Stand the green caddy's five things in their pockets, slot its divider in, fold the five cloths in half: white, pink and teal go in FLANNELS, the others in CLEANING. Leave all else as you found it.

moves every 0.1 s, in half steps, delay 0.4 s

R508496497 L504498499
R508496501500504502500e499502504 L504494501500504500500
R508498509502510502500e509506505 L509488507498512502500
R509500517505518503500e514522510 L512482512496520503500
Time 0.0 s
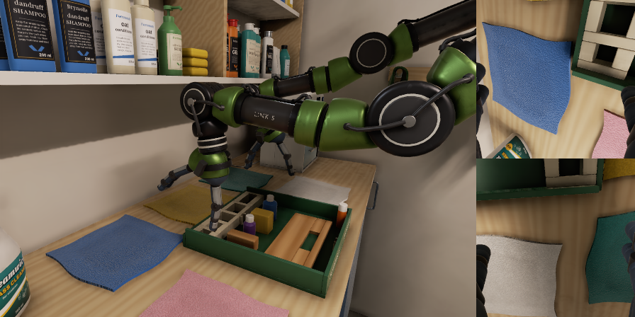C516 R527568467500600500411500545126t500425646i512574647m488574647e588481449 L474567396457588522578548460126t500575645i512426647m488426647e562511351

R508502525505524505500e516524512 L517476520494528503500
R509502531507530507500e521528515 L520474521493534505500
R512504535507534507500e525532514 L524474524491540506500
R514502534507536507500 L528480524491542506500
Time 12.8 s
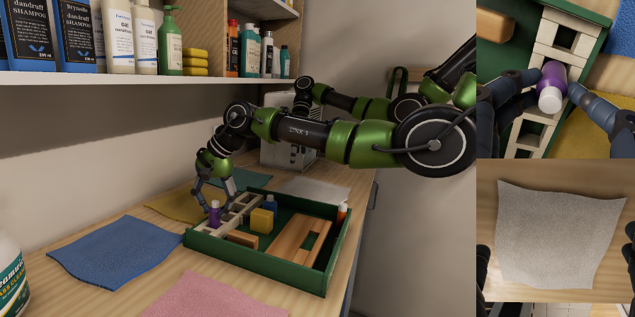C516 R554563494500600500537500593126t500425646i512574647m488574647e627518455 L487577408499600499403500526021t500518645i512479646m488480646e576519353

L502512498
L502510498
L502508498
L502504498
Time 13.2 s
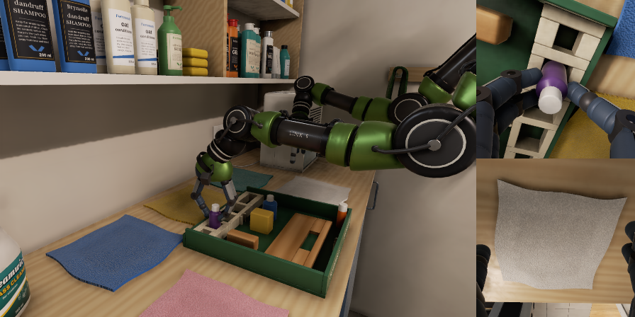C516 R554563494500600500537500593126t500425646i512574647m488574647e627518455 L487579408500600500403500526021t500518645i512479646m488480646e575519353

hold
hold
hold
Lt500496499i500504499m500504499
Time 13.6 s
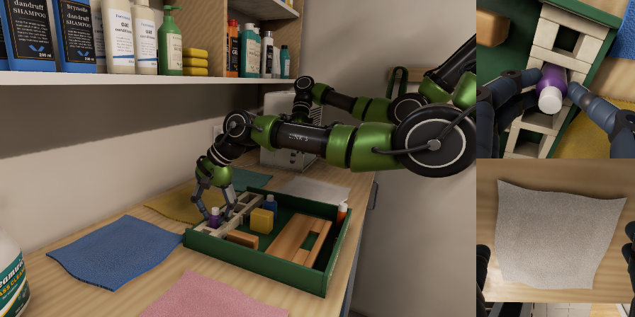C516 R554563494500600500537500593126t500425646i512574647m488574647e627518455 L487581408500600500403500526021t500518645i512479646m488480646e575519353

Lt500500499i500501500m500501500
Lt500501500i500498500m500498500
Lt500502500i500497500m500497500
Lt500503500i500496500m500496500
Lt500510500i500492500m500492500
Lt500510500
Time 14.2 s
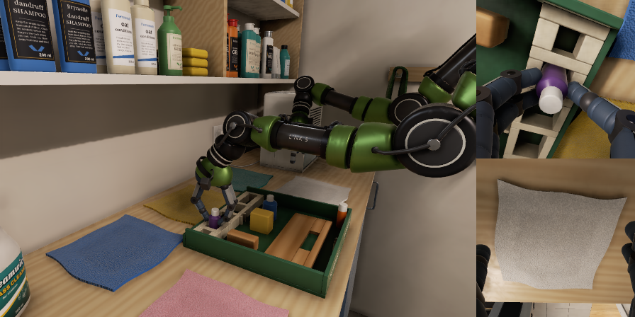C516 R554563494500600500537500593126t500425646i512574647m488574647e627518455 L487582408500600500403500526023t500519645i512479646m488480646e575519353

Li500496500
hold
hold
Lt500501500
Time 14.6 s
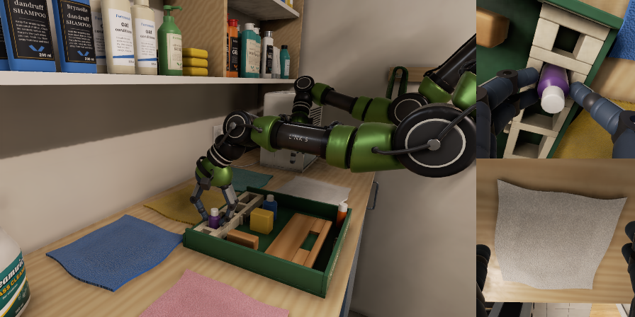C516 R554563494500600500537500593126t500425646i512574647m488574647e627518455 L487582408500600500403500526038t500527645i512471647m488472647e575519353

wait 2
L502484498t500508500i500492500m500492500
L502468498
L502446498
L506434501500502498500
L524438512500506498500
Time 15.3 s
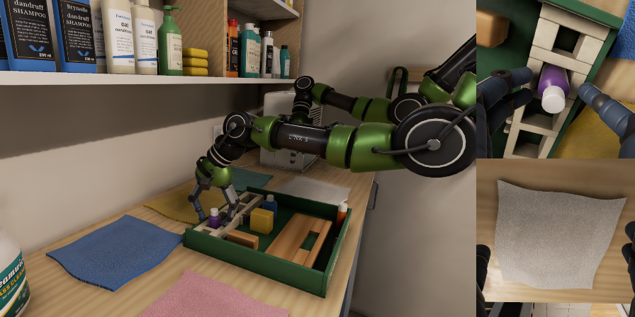C516 R554563494500600500537500593126t500425646i512574647m488574647e627518455 L487582408500600500403500526044t500531645i512470647m488470647e575519353

L547450527500510498500
L567468538500510500500
L576478543500510500500
L580488544500508500500
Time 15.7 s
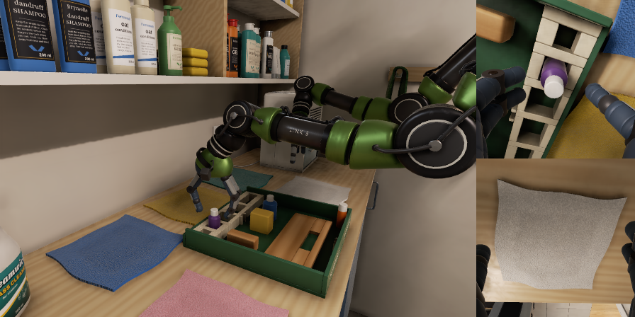C516 R554563494500600500537500593126t500425646i512574647m488574647e627518455 L488573408500600500404500526058t500538645i512463646m488463647e576519353

L580492546500508500500
L580498546500508500500
L578502546500510500500
L580506544500510498500
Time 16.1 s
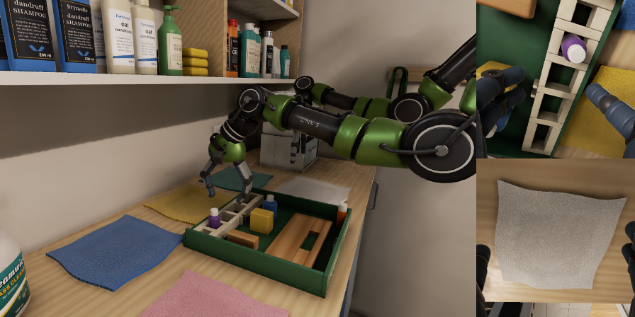C516 R555563494500600500537500593126t500425646i512574647m488574647e627518455 L498567414500600500405500532059t500539645i512463646m488463647e582522353

L578510544500508498500
L569522540500508500500
L558536533500510500500
L537550518
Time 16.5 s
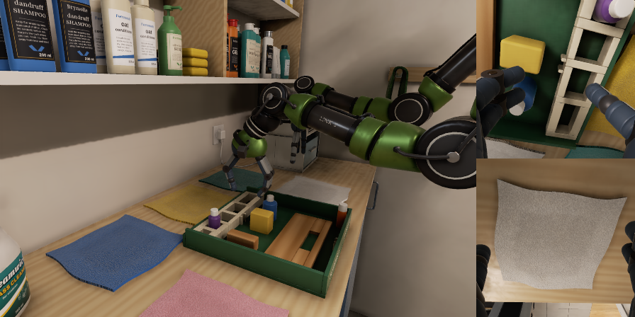C516 R555563494500600500537500593126t500425646i512574647m488574647e627518455 L511567422500600500407500537059t500539645i512463646m488463647e589524354

L519558507
L506556499
L502546498502500500500
hold
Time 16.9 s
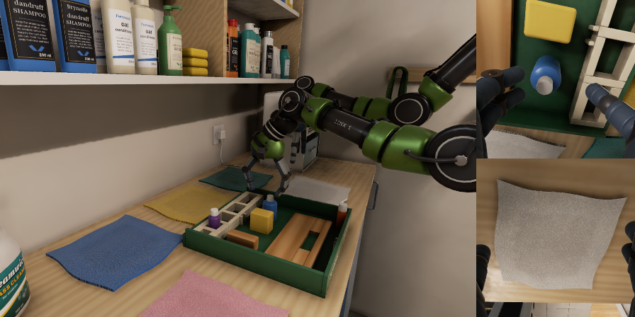C516 R555563494500600500537500593126t500425646i512574647m488574647e627518455 L523573429500600499409500542059t500539645i512463646m488463647e593526355

L502512498
hold
hold
hold
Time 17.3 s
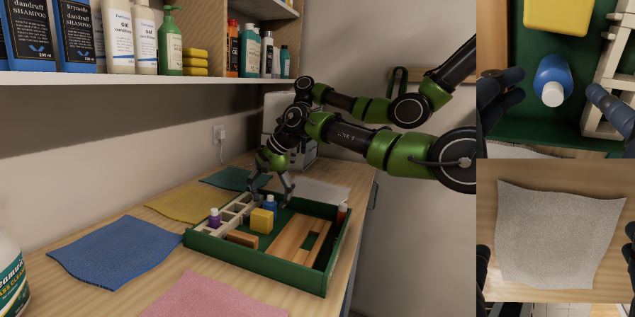C516 R554563494500600500537500593126t500425646i512574647m488574647e627518456 L524581430500600500409500542059t500539645i512463646m488463647e594526354

Lt500496500i500504500m500504500
Lt500495500i500505500m500505500
Li500505500m500505500
Lt500495500i500505500m500505500
Lt500495500i500505500m500505500
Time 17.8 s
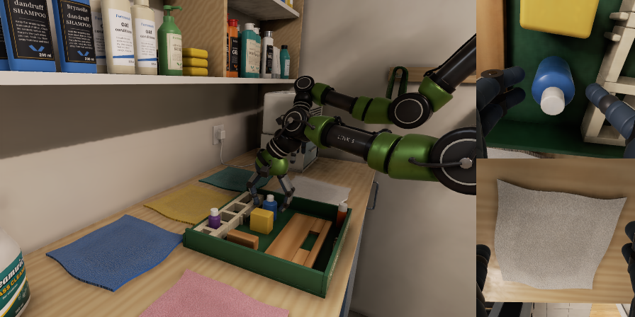C516 R555563494500600500537500593126t500425646i512574647m488574647e627518455 L524582430500600500409500542056t500537645i512464647m488464647e594526354

Lt500495500i500505500m500505500
Lt500495500i500505500m500505500
Lt500495500i500505500m500505500
Lt500495500i500505500m500505500
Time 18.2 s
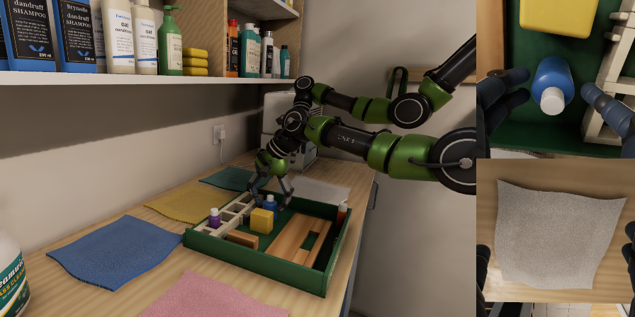C516 R555563494500600500537500593126t500425646i512574647m488574647e627518455 L524582430500600500409500542046t500532645i512469647m488469647e594526354

Lt500496500i500505500m500505500
Lt500501500i500501500m500505500
Lt500497499i500502499m500502499
Lt500493498i500505499m500504499
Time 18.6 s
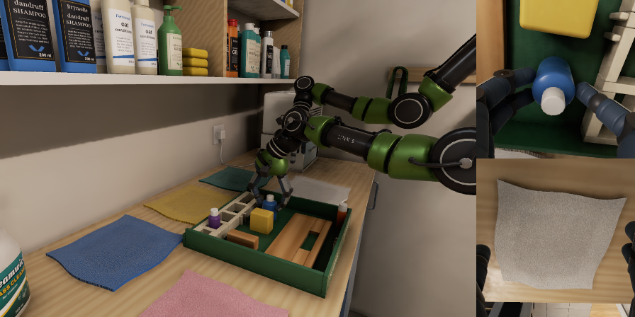C516 R555563494500600500537500593126t500425646i512574647m488574647e627518455 L524582430500600500409500542035t500526645i512474647m488475647e594526354

Lt500489497i500507498m500505498
Lt500492498i500505499
Li500506498
Lt500493498m500506498
Lt500492498
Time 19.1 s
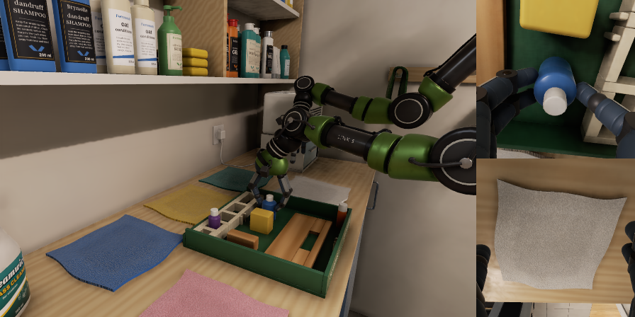C516 R555563494500600500537500593126t500425646i512574647m488574647e627518455 L524582430500600500409500542033t500526645i512475647m488476647e594526354

hold
Li500507499
Lm500507499
hold
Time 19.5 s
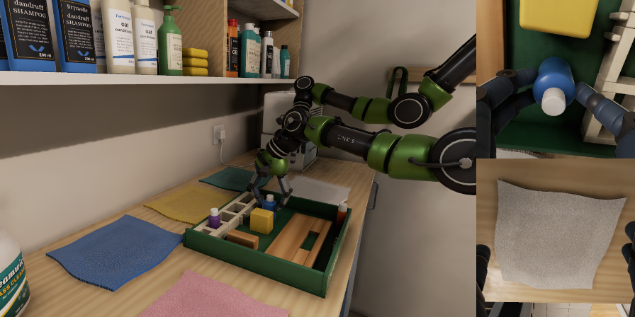C516 R555563494500600500537500593126t500425646i512574647m488574647e627518455 L524582430500600500409500542032t500525645i512475646m488476646e594526354

Lt500491498i500507498
Lm500507498
hold
L500492498i500508498m500508498
L500482498t500490497
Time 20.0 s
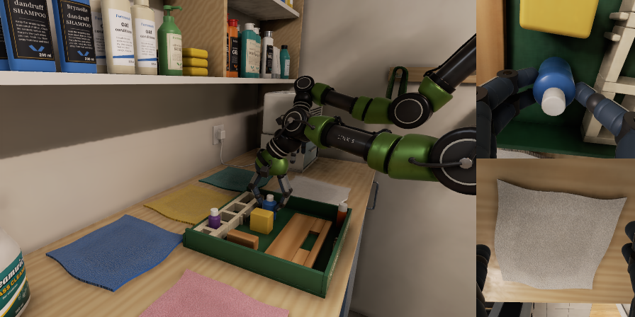C516 R555563494500600500537500593126t500425646i512574647m488574647e627518455 L524582430500600500409500542031t500525645i512476647m488476647e594526354

L496468499
L491456497
L481452497
L465458497
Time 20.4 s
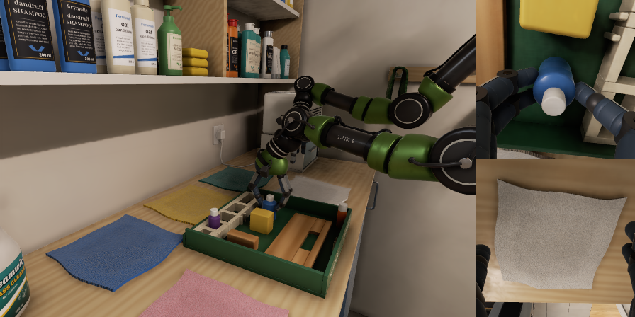C516 R555563494500600500537500593126t500425646i512574647m488574647e627518455 L524581430500600500409500542031t500525645i512476647m488476647e594526354

L451468496
L442476493
L440484489
L437488486
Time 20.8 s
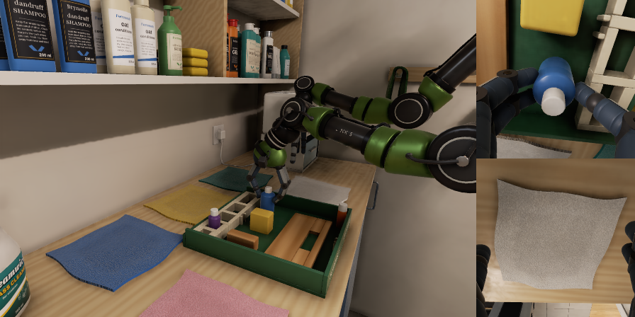C516 R555563494500600500537500593126t500425646i512574647m488574647e627518455 L520573430500600500409500542031t500524645i512476647m488476647e592525355

L440492479
L441494473
L444498468
L446500464
